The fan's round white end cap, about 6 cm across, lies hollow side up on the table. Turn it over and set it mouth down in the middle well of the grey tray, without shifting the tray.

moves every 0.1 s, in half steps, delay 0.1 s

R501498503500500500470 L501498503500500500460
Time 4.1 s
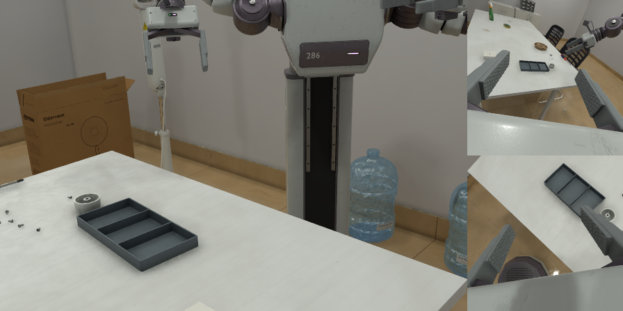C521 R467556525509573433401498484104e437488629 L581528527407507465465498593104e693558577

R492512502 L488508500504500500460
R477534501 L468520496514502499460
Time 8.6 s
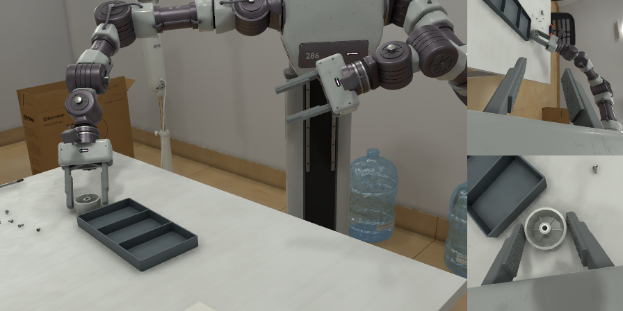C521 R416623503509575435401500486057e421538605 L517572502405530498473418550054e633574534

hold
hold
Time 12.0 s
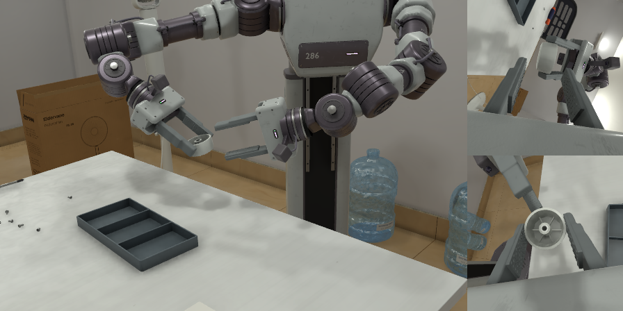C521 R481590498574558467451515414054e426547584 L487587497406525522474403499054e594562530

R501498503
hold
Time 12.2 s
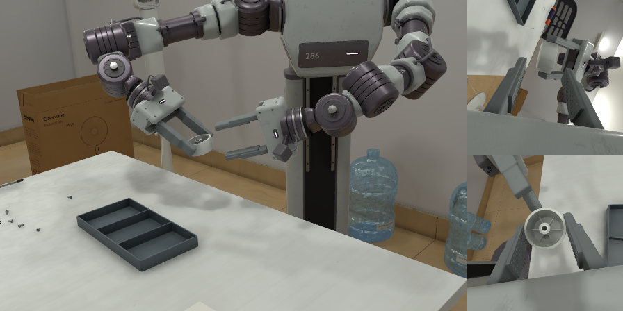C521 R481590498575558468451515414054e426547584 L487587497406525522474403499054e594562530

hold
L503496506
hold
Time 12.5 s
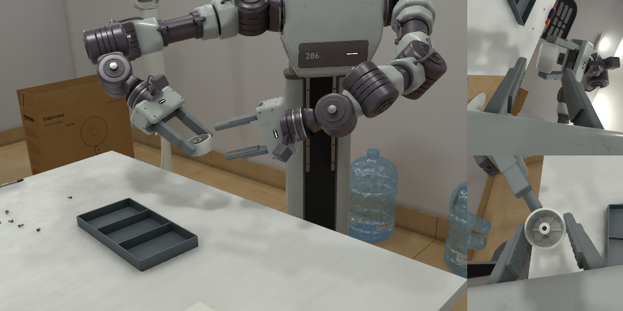C521 R481590498575558468451515414054e426547584 L487587497406525522474403499054e594562530

hold
hold
L483502509502500501492
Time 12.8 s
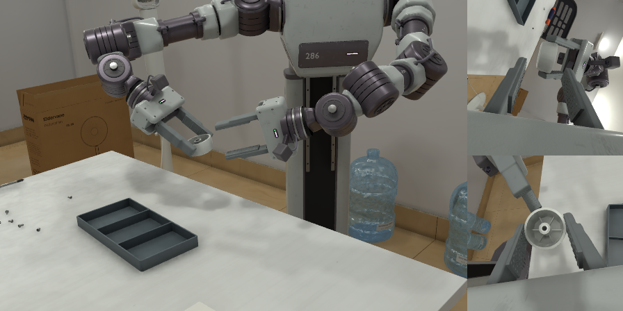C521 R481590498575558468451515414054e426547584 L487587497406525522474403499054e594562530

L463506513
L444510519
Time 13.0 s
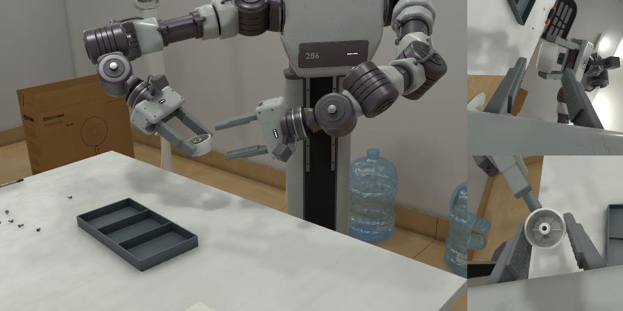C521 R481590498575558468451515414054e426547584 L486587498406525522474403498053e593562530

L438512520
L444512519e434476520
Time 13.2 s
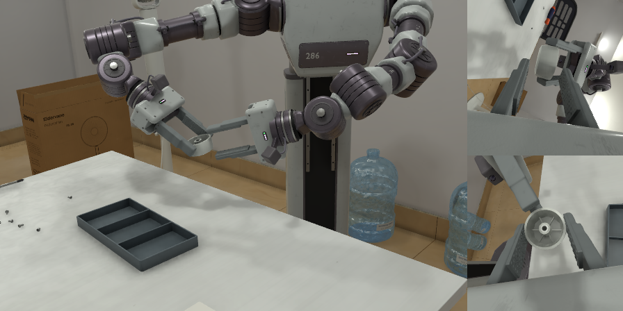C521 R481590498575558468451515414054e426547584 L480589499406524522474403498046e587560532

L454510516e444480519
L471506511e459486516
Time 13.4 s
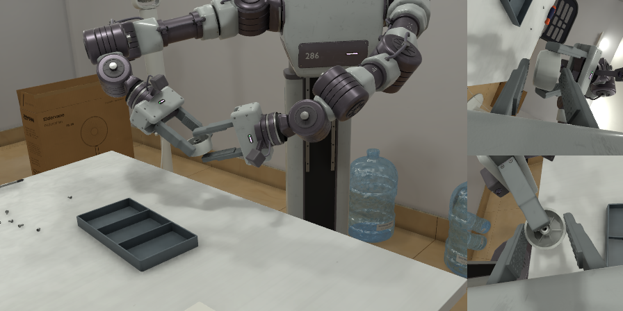C521 R481590498575558467451515414054e426547584 L474590501406524523474403498046e581558533

L482504508e471492511
L494500506e484496507
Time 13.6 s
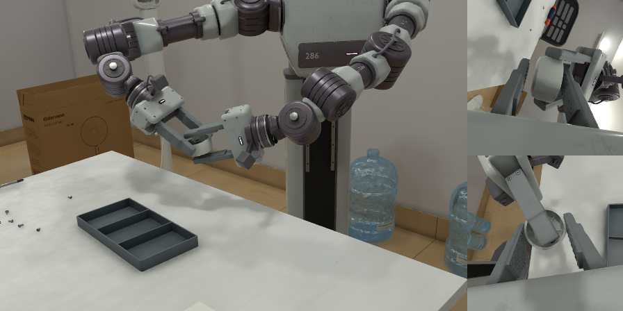C521 R481590498575558468451515414054e426547584 L470591501406524523474403498046e577556535

hold
hold
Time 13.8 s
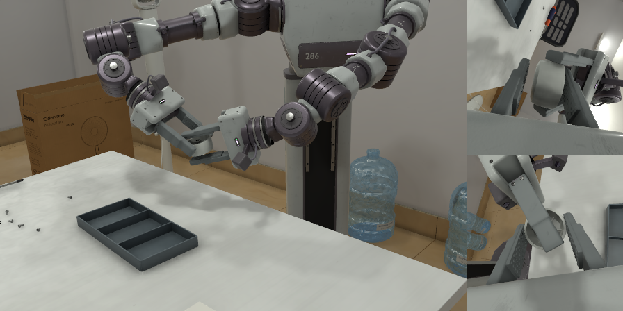C521 R481590498575558468451515414054e426548584 L468592502406524523474403498046e575556535

L504496505500500500474
hold
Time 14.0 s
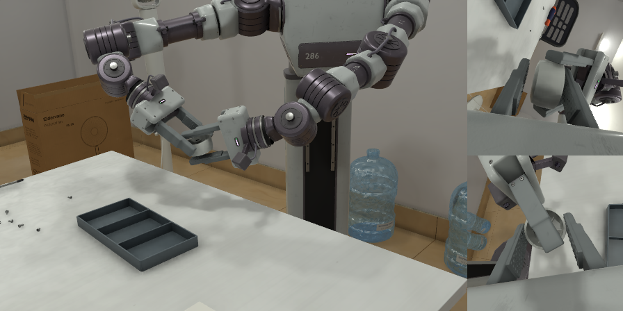C521 R481590498575558468451515414054e426548584 L469592502406525522474403498046e575556535

hold
hold
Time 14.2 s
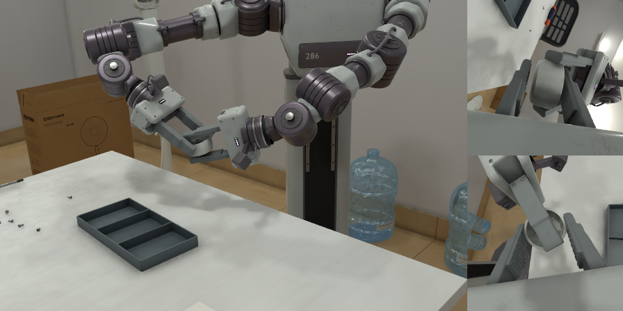C521 R481590498575558468451515414054e426548584 L468592502406525523474403498037e575556536

hold
hold
